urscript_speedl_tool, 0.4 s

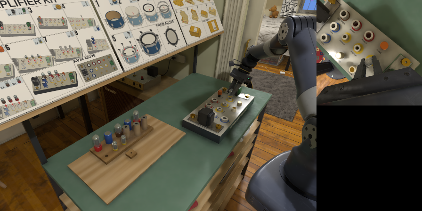R 389 543 977, -40 91 -13, -30 0 95, 20. Base. Camera 647, -1 54 84, 100 2 0

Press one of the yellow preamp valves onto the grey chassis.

speedl(in_tool([-0.012, 0.000, 0.023, 0.00, 0.00, 0.00]), a=5)
rq_move(233)
set_base([0.000, 0.000, 0.000])
